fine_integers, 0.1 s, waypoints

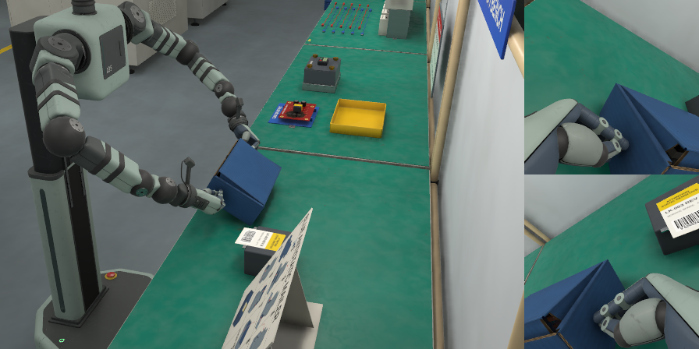R 491 -149 100, 6 96 -26, 86 -18 -48, 0, tips 10 38 102, 19 37 104, 3 42 105, -11 42 102. L 494 128 97, 3 -96 -29, -84 -18 51, 0, tips 10 -41 102, 17 -37 104, 3 -42 106, -10 -42 102. Base. Camera 935 -1534 940, -20 86 -47, 97 24 2
49113,-14945,10028,-16795,-9001,-7689,0,1033,3836,10153,1910,3702,10374,256,4196,10527,-1052,4214,10237,49369,12798,9699,16977,-9095,7106,0,1049,-4104,10233,1744,-3702,10358,322,-4239,10568,-1016,-4203,10234,0,0,0

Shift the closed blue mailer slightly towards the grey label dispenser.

47771,-14581,8164,-16320,-10163,-9034,0,935,3675,10182,2001,4097,10509,281,4197,10467,-1052,4207,10238,48024,12529,7669,16350,-10641,9117,46,1215,-4109,10173,1869,-3886,10449,323,-4088,10466,-1016,-4271,10233,2,-3,5
